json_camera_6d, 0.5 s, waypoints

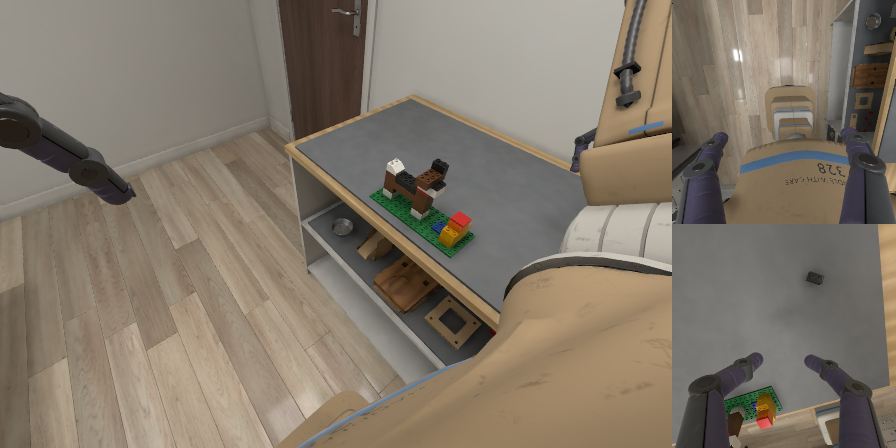R 499 -94 541, -1 68 73, 28 71 -65, 47, tips 0 -32 146, 0 32 147. L -199 10 142, 0 67 74, 79 -46 41, 126, tips 0 75 146, 0 -74 147. Base. Head -38 48. Camera 511, 0 -67 -74
{"right": {"position": [0.499, -0.094, 0.541], "rotation": [0.959, -0.201, 0.198, 0.282, 0.707, -0.648], "gripper": 0.047, "thumb": [0.000, -0.032, 0.146], "index": [0.000, 0.032, 0.147]}, "left": {"position": [-0.199, 0.010, 0.142], "rotation": [-0.616, -0.584, 0.529, 0.788, -0.458, 0.412], "gripper": 0.126, "thumb": [0.000, 0.075, 0.146], "index": [0.000, -0.074, 0.147]}, "base": [0.000, 0.000, 0.000], "head": [-0.663, 0.836]}

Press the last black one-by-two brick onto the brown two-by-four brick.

{"right": {"position": [0.615, -0.036, 0.567], "rotation": [0.996, -0.068, 0.064, 0.093, 0.740, -0.666], "gripper": 0.047, "thumb": [0.000, -0.033, 0.145], "index": [0.000, 0.032, 0.147]}, "left": {"position": [-0.199, 0.010, 0.141], "rotation": [-0.616, -0.585, 0.528, 0.788, -0.457, 0.413], "gripper": 0.126, "thumb": [0.000, 0.075, 0.146], "index": [0.000, -0.074, 0.147]}, "base": [0.000, 0.000, 0.000], "head": [-0.663, 0.836]}
